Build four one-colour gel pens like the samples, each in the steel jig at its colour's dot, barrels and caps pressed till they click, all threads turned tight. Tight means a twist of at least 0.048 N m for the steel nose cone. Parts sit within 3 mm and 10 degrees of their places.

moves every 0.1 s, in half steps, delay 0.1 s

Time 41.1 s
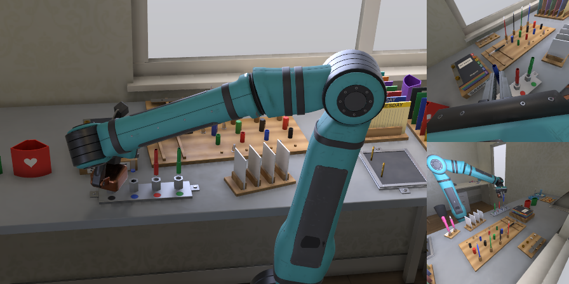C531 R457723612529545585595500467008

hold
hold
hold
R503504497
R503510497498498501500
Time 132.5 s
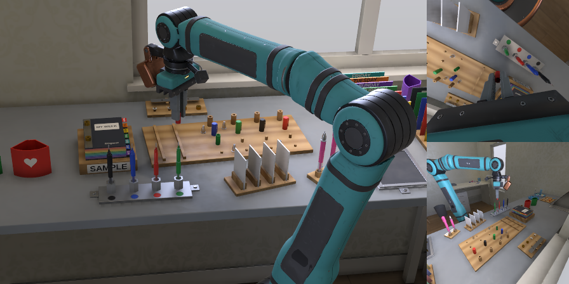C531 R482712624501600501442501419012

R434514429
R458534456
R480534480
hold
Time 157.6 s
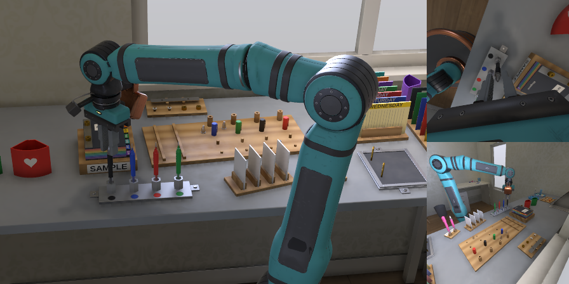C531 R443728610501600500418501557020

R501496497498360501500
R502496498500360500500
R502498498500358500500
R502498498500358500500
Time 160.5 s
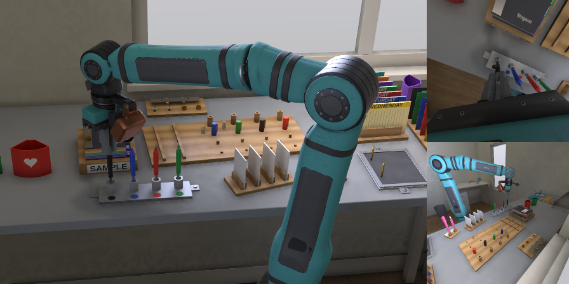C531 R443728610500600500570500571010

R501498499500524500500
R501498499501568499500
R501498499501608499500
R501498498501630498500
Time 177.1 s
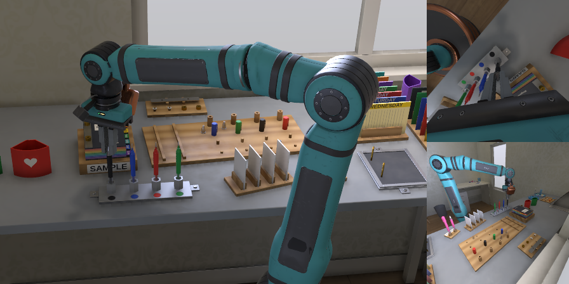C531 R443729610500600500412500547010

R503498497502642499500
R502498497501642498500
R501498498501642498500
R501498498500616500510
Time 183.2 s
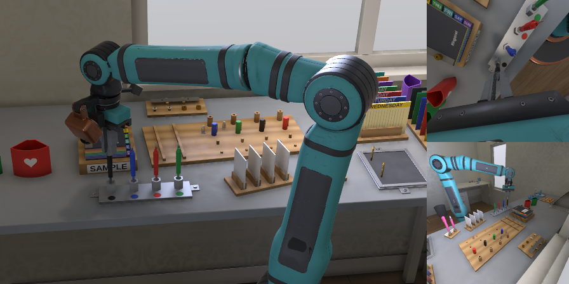C531 R443728610501600500574499433011

R501498499503640500500
R501498498502640501500
R503498499502640501500
R502498498502640500500
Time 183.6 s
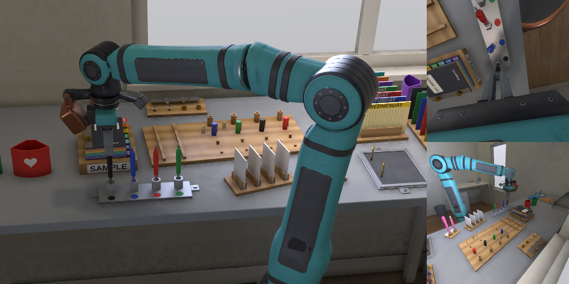C531 R443729610501600500501500400011

R502498498502642500500
R501498497502642499500
R501498497503642501500
R502498499503640500500
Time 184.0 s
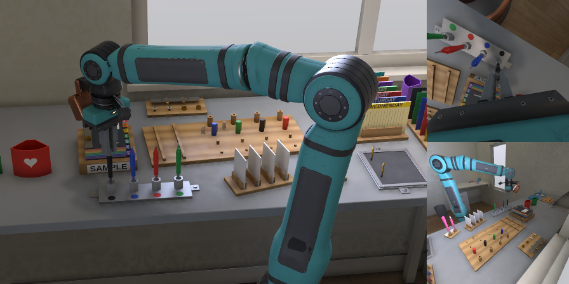C531 R443729610501600499427500432011

R502498497503640500500
R501498498503640499500
R502498499502640499500
R502498498502640498500
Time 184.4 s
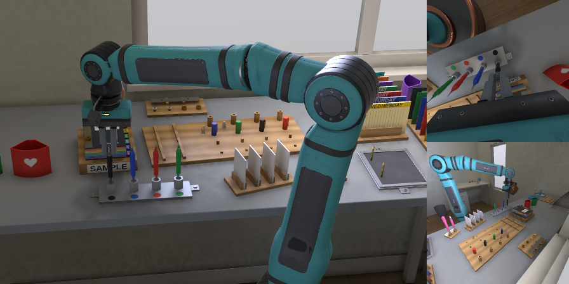C531 R443729610501600500400501507011

R502498498502642500500
R501498497502642499500
R501498497500642500500
R501498499500640500500
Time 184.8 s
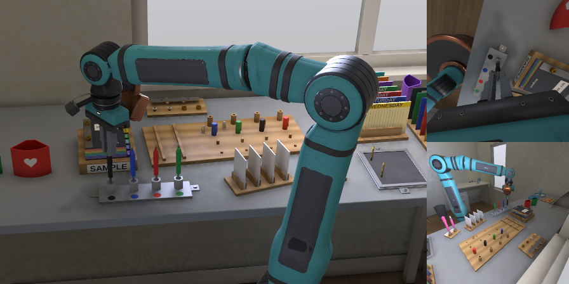C531 R443729610501600500438500578011

R501498498500640500500
R501498498502634501500
R500498498502596500500
R502498498500552500500
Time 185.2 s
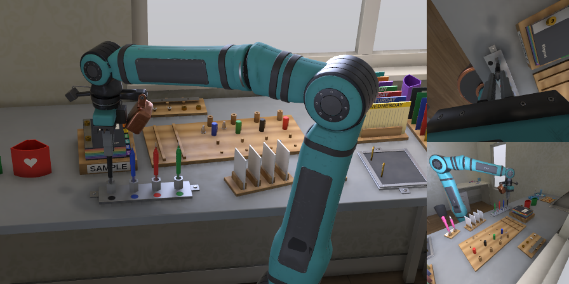C531 R443729610501600500512500599011

hold
hold
hold
hold
R501498498502500499511
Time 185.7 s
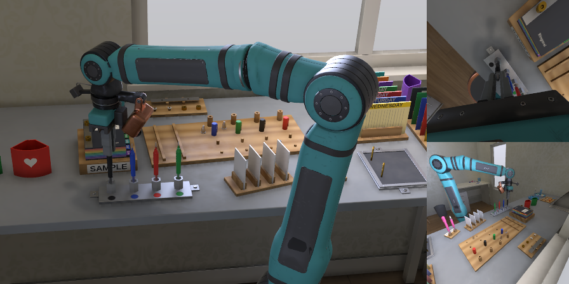C531 R443729610501600500526500597011

hold
hold
hold
hold
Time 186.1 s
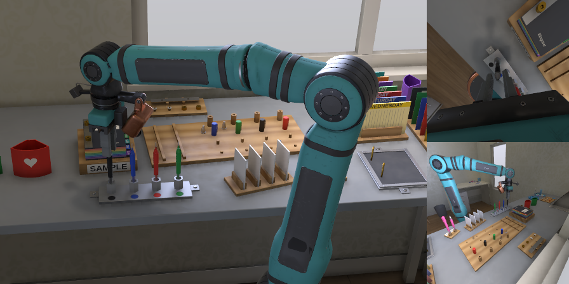C531 R443729610501600500526499597022

hold
R502474499
R507450504500498500507
R533434522500494500500
R564436545500490500500
R591450566500488500500
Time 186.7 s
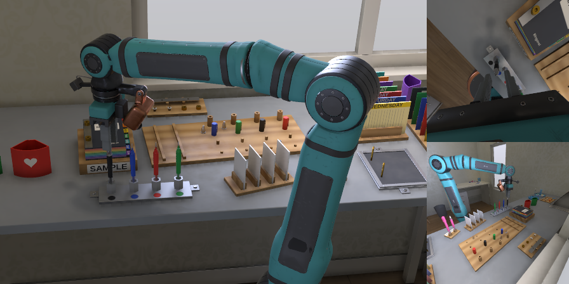C531 R444723611501600500525500597029

R604466576500488500500
R610482580500486500500
R611492584500486500500
R612500583502486500500
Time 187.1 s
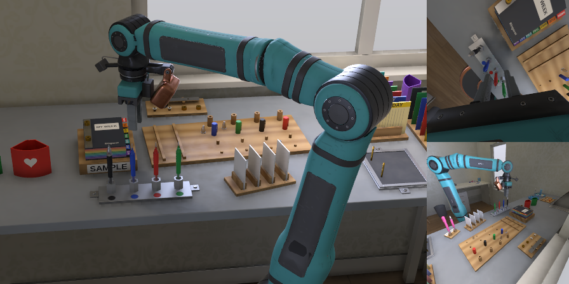C531 R458716621501600500519500598029

R612504584502486500500
R612506584502486500500
R612510584502486500500
R612514584502486498500
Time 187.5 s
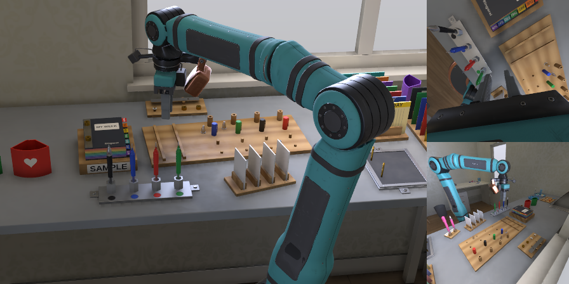C531 R479716637500600499509501600029

R612516584502486498500
R610520585502486498500
R610522585502486498500
R611526583502486498500
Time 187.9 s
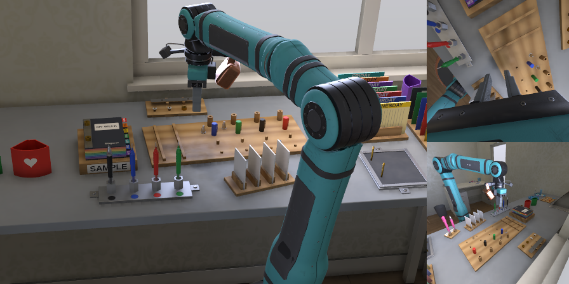C531 R497719652500600499501501600029

R611528583502486498500
R609532584502486500500
R610534582500486500500
R608540580500486498500
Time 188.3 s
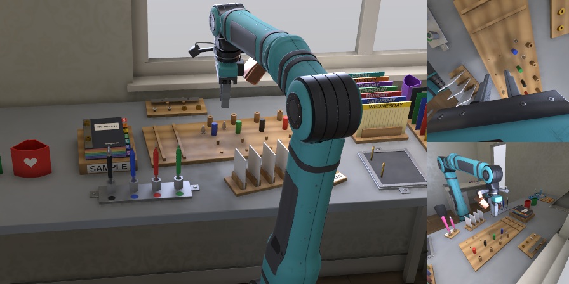C531 R515724666499600500492500600029

R607546581502486498500
R600556576502486498500
R591566569502486498500
R567572549500490498500
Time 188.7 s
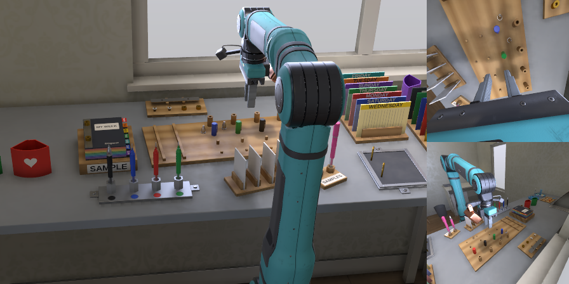C531 R533731680499600500484500599029

R540570527500494498500
R516548511
R505526503
hold
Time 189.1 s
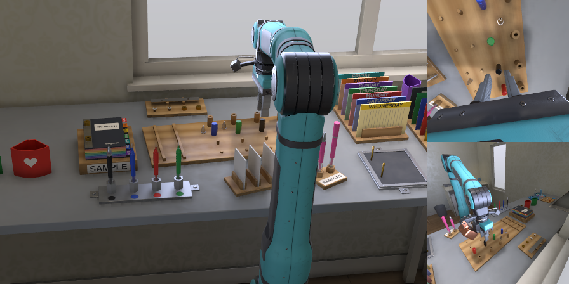C531 R542743686500600499480500598029

hold
R500498498
hold
R500510498
R498532500
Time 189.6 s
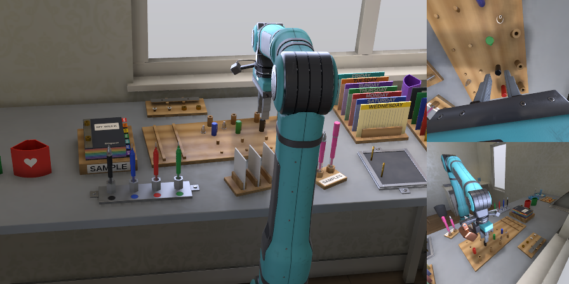C531 R542744686500600500480500598029

R498544500
R498542498
R500528498
R500516498
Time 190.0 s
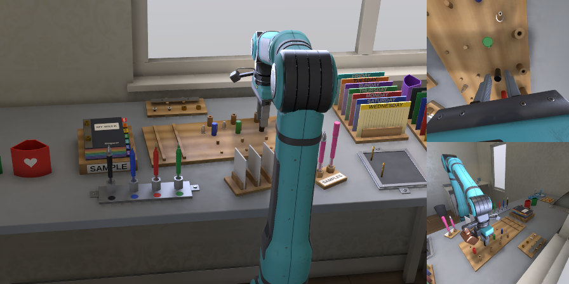C531 R542750687500600500480500598029

R500508498
hold
hold
R500500498500498500472
